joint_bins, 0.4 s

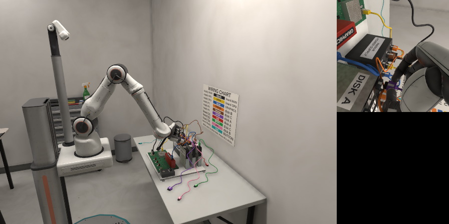R joints 19 29 122 -58 -64 -21, 683 -5 192, 85 1 -52, 0 100 1, 7, tips 25 46 154, 25 85 156, 9 64 89, -14 61 79, -31 60 72. Torso joints 591. Base. Camera 121 -1241 814, 33 90 -29, 94 -35 -1

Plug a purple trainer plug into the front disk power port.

129 130 127 129 124 126 0 128 128 128 128 128 128 128 128 128 128 128 128 128 128 128 128 128 128 128
